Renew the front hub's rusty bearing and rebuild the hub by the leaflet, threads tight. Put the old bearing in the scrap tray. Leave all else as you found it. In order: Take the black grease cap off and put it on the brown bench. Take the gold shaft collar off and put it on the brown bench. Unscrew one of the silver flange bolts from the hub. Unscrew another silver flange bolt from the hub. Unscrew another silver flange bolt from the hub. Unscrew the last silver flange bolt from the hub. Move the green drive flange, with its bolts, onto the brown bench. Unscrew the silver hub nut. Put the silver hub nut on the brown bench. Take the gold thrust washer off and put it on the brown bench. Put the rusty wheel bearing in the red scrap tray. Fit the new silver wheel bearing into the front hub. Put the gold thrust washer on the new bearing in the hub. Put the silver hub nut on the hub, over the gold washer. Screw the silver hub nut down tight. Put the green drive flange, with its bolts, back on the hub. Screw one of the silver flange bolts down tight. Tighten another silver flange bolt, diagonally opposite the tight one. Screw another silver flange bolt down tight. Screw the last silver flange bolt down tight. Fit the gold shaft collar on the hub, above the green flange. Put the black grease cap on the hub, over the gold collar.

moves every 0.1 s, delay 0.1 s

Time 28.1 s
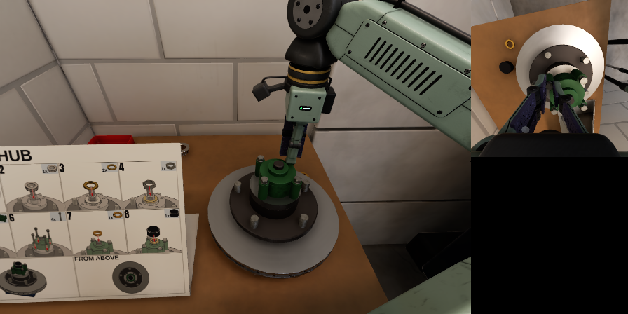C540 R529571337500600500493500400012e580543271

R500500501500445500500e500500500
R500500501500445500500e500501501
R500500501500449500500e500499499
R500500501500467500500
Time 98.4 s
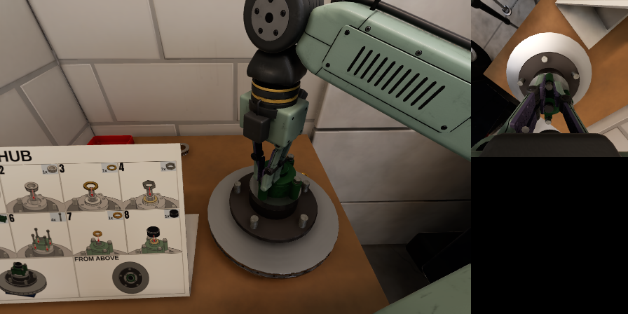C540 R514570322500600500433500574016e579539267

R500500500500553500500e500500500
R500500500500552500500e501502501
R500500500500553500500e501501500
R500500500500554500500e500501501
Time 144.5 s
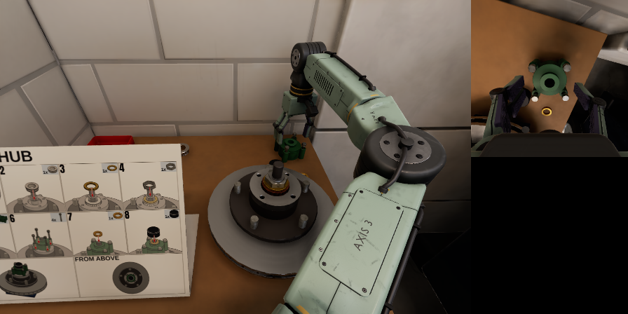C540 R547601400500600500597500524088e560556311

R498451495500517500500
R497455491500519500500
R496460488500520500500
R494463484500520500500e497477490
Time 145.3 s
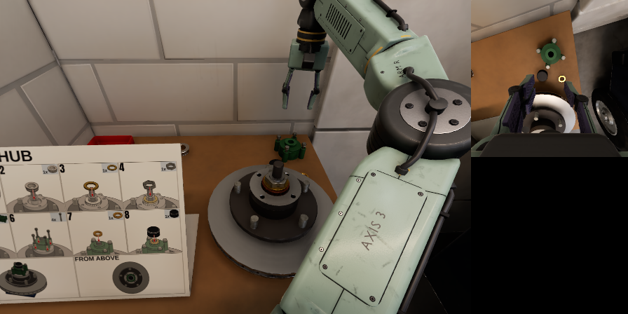C540 R543567389500600500596500472054e555537305

R488482467499519500500
R487486464499519501500e516494476
R486489461499519501500e518496474
R485493458499519501500e520501474
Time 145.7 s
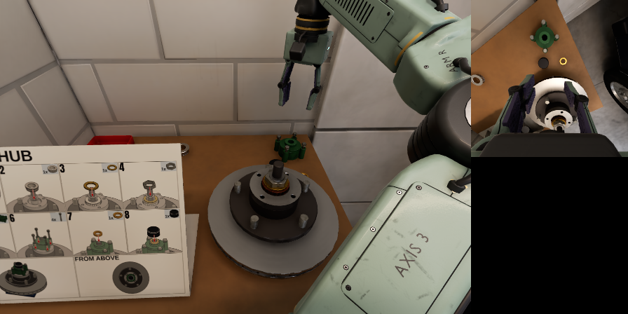C540 R538560375500600501584500446054e560532295

R483495455499519501500e519500471
R483499453499519501500e519503472
R483501451499519500500e518504472
R482501450499519500500e515503471
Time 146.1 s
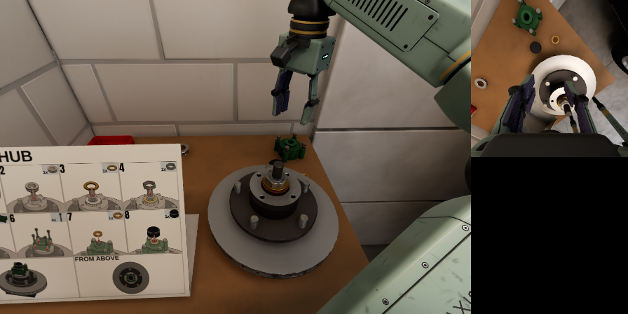C540 R531558355501600501566500425054e568532282

R482501451499519501500e515508477
R483502454499518501500e514512482
R486505460499515501500e513513486
R489511471499511501500e510511489
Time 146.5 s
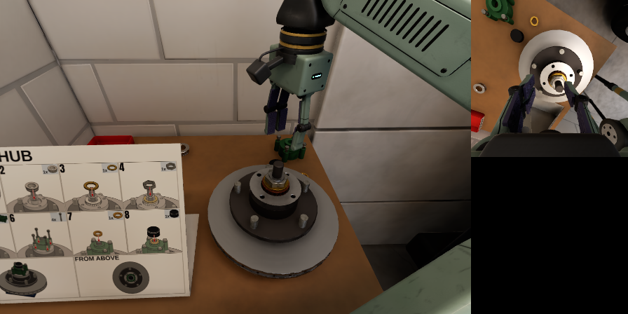C540 R524559336501600501544501410054e575534272

R494515484499506501500
R498513493
hold
hold
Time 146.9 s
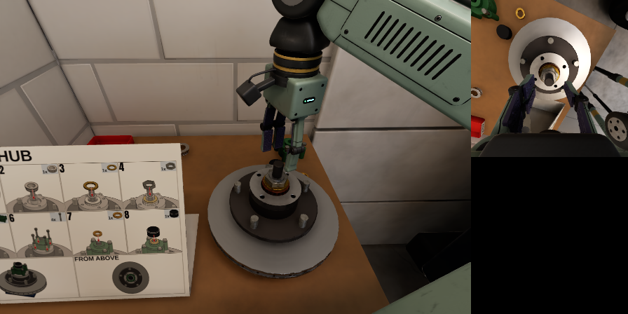C540 R521564329501600501536500407054e578538268

hold
hold
hold
R500500500500504500500
R500501500500508500500
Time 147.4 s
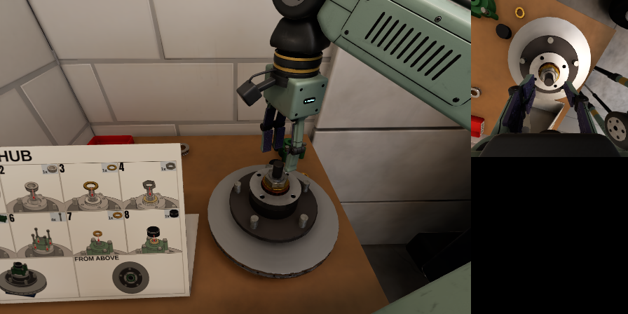C540 R521564329500600500536500407054e578538268

R500505500500510500500e501502500
R500510500500510500500e503506501
R500516501500512500500e504506498
R500519501500514500500e504507499
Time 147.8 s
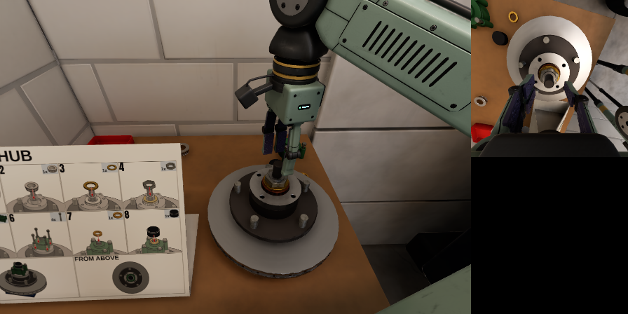C540 R521566329500600500522500402054e578538268

R499519500500514500500e504506498
R500517500500512501500e503504497
R500516500500508501500e503504496
R500515500e503506498
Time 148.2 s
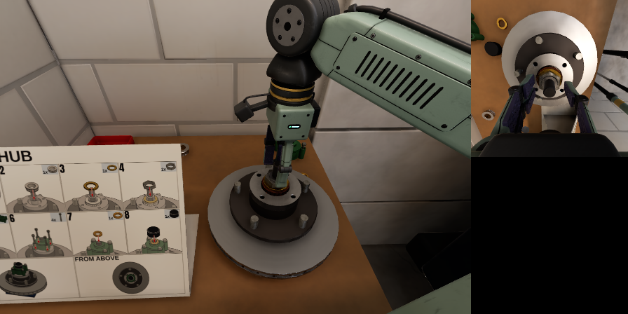C540 R521574329500600500503500400054e580541267

R500510500e502505500
hold
hold
R500500500500500500474
hold
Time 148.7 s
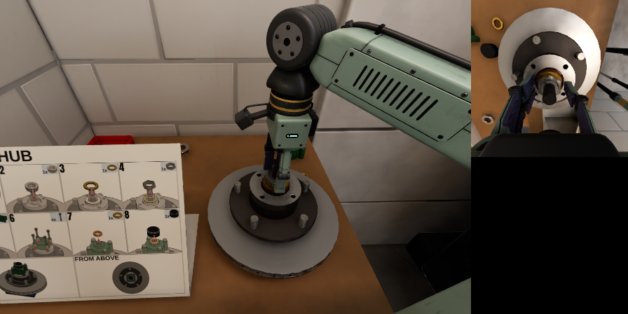C540 R521578329500600500502500400054e581542266

hold
hold
hold
hold
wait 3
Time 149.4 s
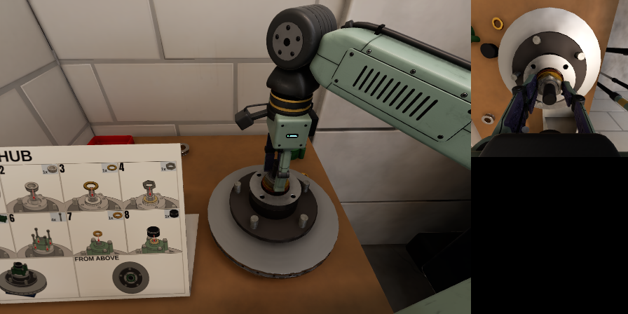C540 R521578330500600500502500400042e581542266

hold
hold
hold
R500500500500496500500
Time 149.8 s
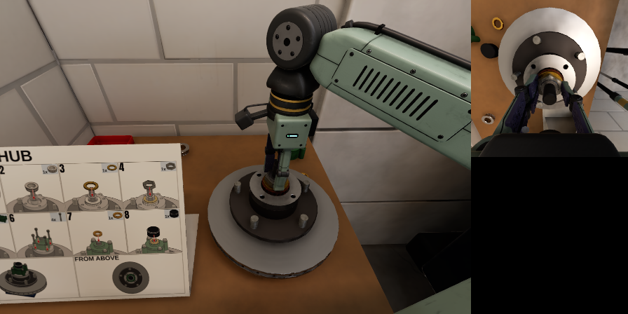C540 R521578330500600500502500400040e581542266

R500500500500478500500
R500500500500457500500e504515511
R500500500500446500500e502509507
R500500500501443500500e501504502
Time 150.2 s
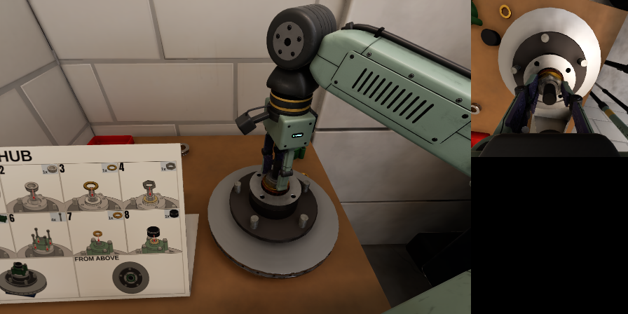C540 R521578329500600500531500405040e582546269

R500500500501443500500e500501500
R500500500501443500500e500499499
R500500500501444500500e500501500
R500500500501443500500e501503501
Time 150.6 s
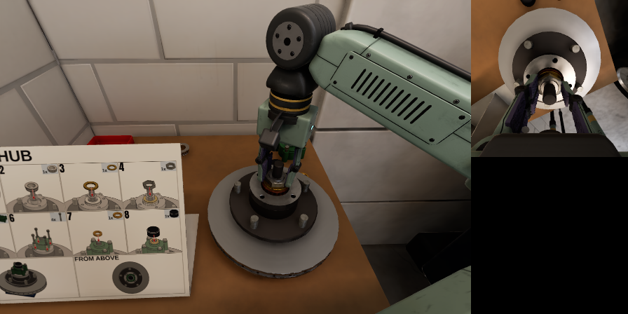C540 R521578330500600500591500458040e582547270

R500500500500444500500e500500499
R500500500500445500500e500498498
R500500500501444500500e501502500
R500500500500443500500e501502501
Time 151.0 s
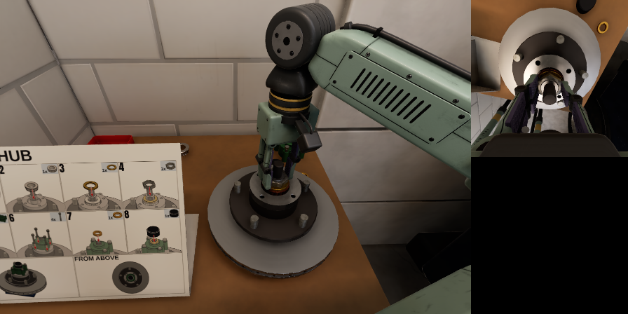C540 R521577330500600500593500536040e582547270

R500500500500444500500e500500500
R500500500500444500500e500499498
R500500500500445500500e500501501
R500500500500444500500e501502501
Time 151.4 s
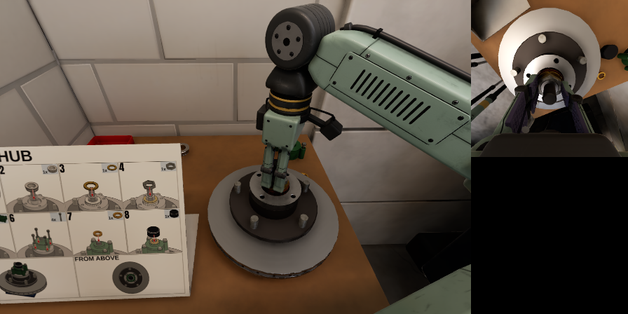C540 R521578330500600500537500593040e582547270

R500500500500443500500e500499499
R500500500500444500500e500499498
R500500500500445500500e500502501
R500500500500445500500e501503502
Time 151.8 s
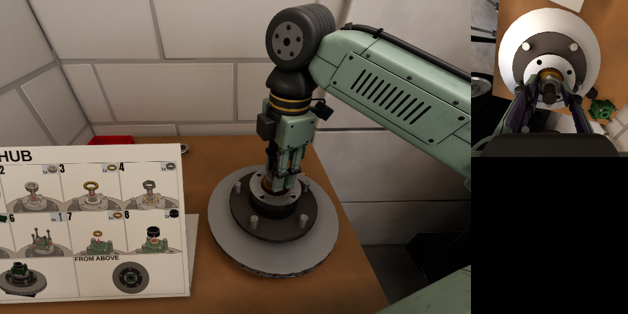C540 R521577330500600500457500590040e582547270

R500500500500444500500e500500500
R500500500500444500500e500499499
R500500500500444500500e500500500
R500500500500444500500e500502502
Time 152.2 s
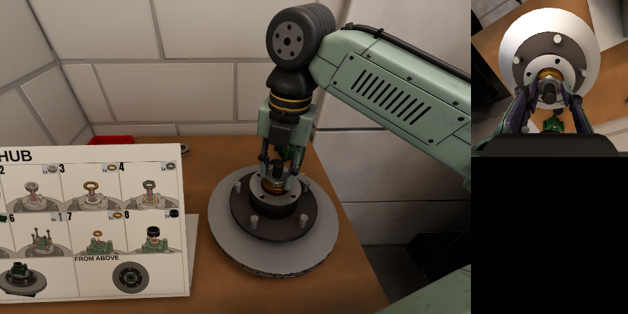C540 R521577330500600500405500532040e582548270

R500500500500445500500e501508506
R500500500500448500500e501507505
R500500500500466500500
hold
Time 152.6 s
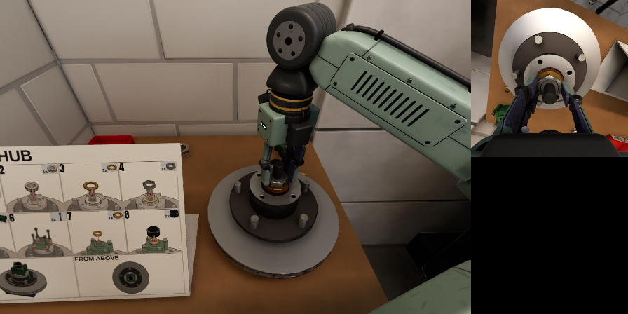C540 R521577330500600500410500455040e582550272

hold
R500500500500500500500
R500500500500501500514e499496498
R500500500500505500500
